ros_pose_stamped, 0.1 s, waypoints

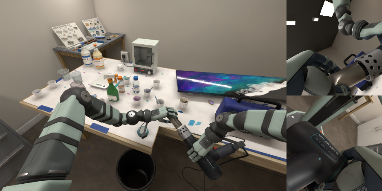R 446 -134 919, 22 2 -97, -81 57 -17, 59, tips 17 5 104, 19 83 106, 3 71 105, -12 67 104. L 540 1 1000, 36 -76 -55, -17 52 -84, 31, tips 13 -12 105, 17 -55 105, 4 -56 105, -10 -56 102. Base. Head 18 40. Camera 138 26 1468, 73 24 -65, 31 -95 0
right_pose: {position: {x: 0.4464, y: -0.1344, z: 0.9193}, orientation: {x: -0.464, y: 0.879, z: -0.043, w: 0.105}}
right_gripper: {position: 0.0592}
right_thumb: {thumb_x: 0.0168, thumb_y: 0.0053, thumb_z: 0.1042}
right_index: {index_x: 0.0187, index_y: 0.0830, index_z: 0.1062}
right_middle: {middle_x: 0.0026, middle_y: 0.0712, middle_z: 0.1046}
right_ring: {ring_x: -0.0118, ring_y: 0.0671, ring_z: 0.1037}
left_pose: {position: {x: 0.5400, y: 0.0007, z: 1.0000}, orientation: {x: -0.163, y: 0.864, z: -0.460, w: 0.121}}
left_gripper: {position: 0.0313}
left_thumb: {thumb_x: 0.0130, thumb_y: -0.0118, thumb_z: 0.1046}
left_index: {index_x: 0.0173, index_y: -0.0552, index_z: 0.1052}
left_middle: {middle_x: 0.0036, middle_y: -0.0562, middle_z: 0.1049}
left_ring: {ring_x: -0.0099, ring_y: -0.0557, ring_z: 0.1018}
base: {forward: 0.0000, left: 0.0000, turn_left: 0.000}
head: {pan: 0.312, tilt: 0.698}

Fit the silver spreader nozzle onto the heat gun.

right_pose: {position: {x: 0.4459, y: -0.1338, z: 0.9219}, orientation: {x: -0.465, y: 0.878, z: -0.050, w: 0.102}}
right_gripper: {position: 0.0433}
right_thumb: {thumb_x: 0.0169, thumb_y: 0.0553, thumb_z: 0.0877}
right_index: {index_x: 0.0165, index_y: 0.0570, index_z: 0.1078}
right_middle: {middle_x: 0.0040, middle_y: 0.0586, middle_z: 0.1022}
right_ring: {ring_x: -0.0107, ring_y: 0.0598, ring_z: 0.1028}
left_pose: {position: {x: 0.5381, y: -0.0034, z: 0.9987}, orientation: {x: -0.163, y: 0.864, z: -0.460, w: 0.121}}
left_gripper: {position: 0.0171}
left_thumb: {thumb_x: 0.0136, thumb_y: -0.0381, thumb_z: 0.0981}
left_index: {index_x: 0.0169, index_y: -0.0431, index_z: 0.1012}
left_middle: {middle_x: 0.0038, middle_y: -0.0448, middle_z: 0.1004}
left_ring: {ring_x: -0.0095, ring_y: -0.0531, ring_z: 0.1012}
base: {forward: -0.0003, left: 0.0008, turn_left: 0.000}
head: {pan: 0.302, tilt: 0.699}
